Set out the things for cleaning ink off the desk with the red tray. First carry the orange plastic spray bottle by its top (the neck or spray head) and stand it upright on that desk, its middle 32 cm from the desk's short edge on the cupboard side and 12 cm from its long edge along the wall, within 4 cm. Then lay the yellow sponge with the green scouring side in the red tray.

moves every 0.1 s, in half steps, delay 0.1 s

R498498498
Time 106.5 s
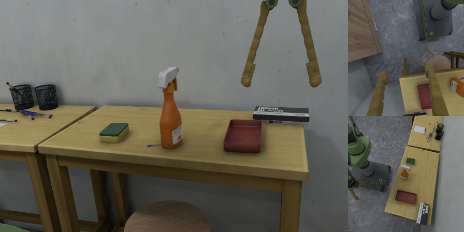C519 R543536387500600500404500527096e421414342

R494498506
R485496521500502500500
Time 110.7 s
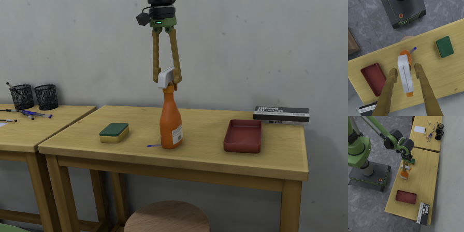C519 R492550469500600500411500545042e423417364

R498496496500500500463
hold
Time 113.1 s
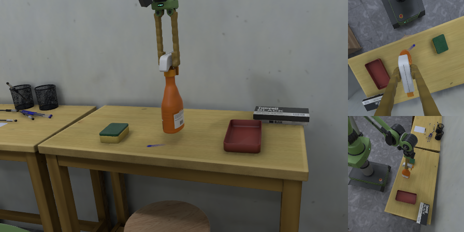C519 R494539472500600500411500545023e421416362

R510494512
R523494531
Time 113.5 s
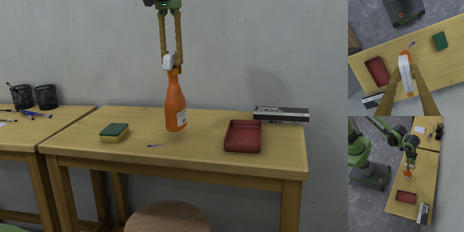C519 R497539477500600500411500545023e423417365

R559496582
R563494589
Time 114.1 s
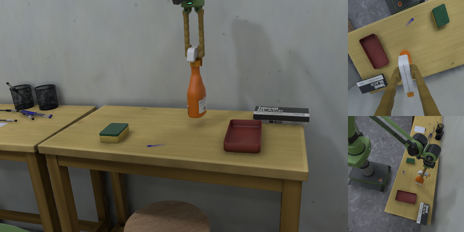C519 R515540504499600499411500545023e438429387

R534532547
R517534525
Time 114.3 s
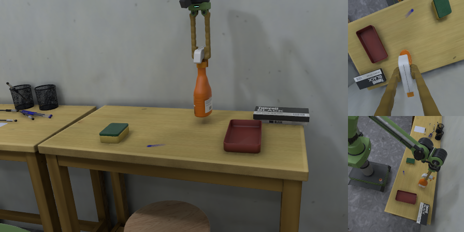C519 R520543512500600499411500545023e443434394

R506528506
R502520500
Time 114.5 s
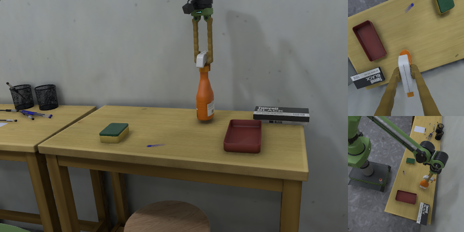C519 R521547514500600500411500545023e445437398

R500508498
hold
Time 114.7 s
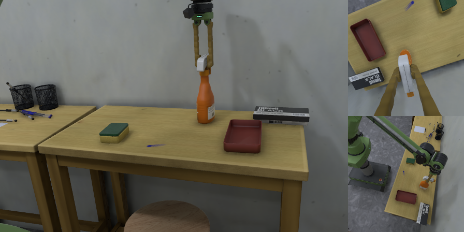C519 R521550514500600500411500545023e446438399

hold
R498498498500500500529
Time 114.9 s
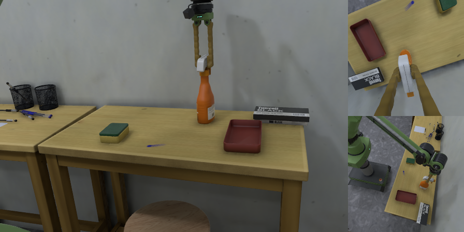C519 R521550514500600500411500545023e446438399

hold
hold
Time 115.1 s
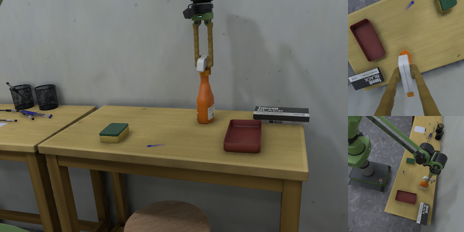C519 R521550514500600500411500545023e446438399

hold
hold
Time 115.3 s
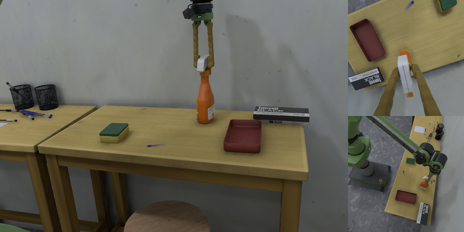C519 R521550514500600500411500545034e446438399

hold
hold
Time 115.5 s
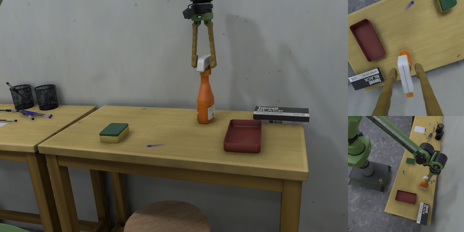C519 R521550514500600500411500545051e446438399

hold
hold
hold
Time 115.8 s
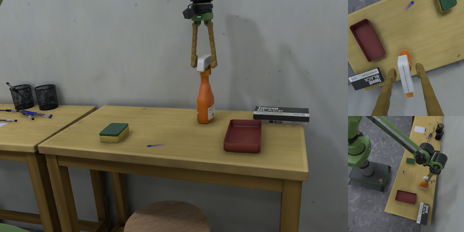C519 R521550514500600500411500545052e446438399

R500480498500500500507
R498460498500500500524
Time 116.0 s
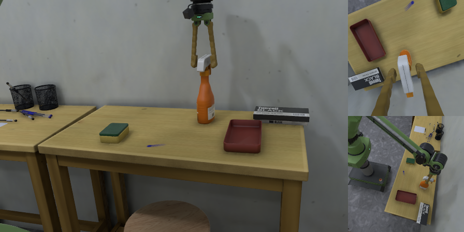C519 R521550514500600500411500545052e446438399

R490436496
R478424491500500500531
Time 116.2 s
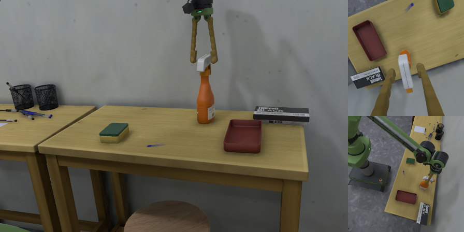C519 R521545514500600500411500545061e446437398

R449436482500498500500
R419462473502496500500
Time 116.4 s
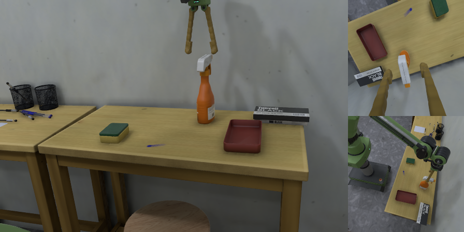C519 R516536512500600500411500545083e441433394

R403494470502494500500
R403518468500494500500
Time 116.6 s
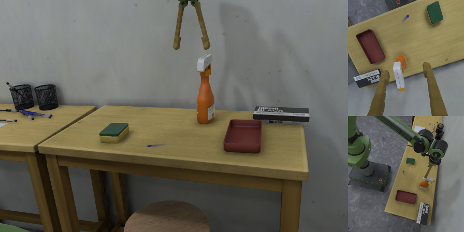C519 R509534510500600500410500543088e438431391

R407538470498492500500
R407548470500492500500
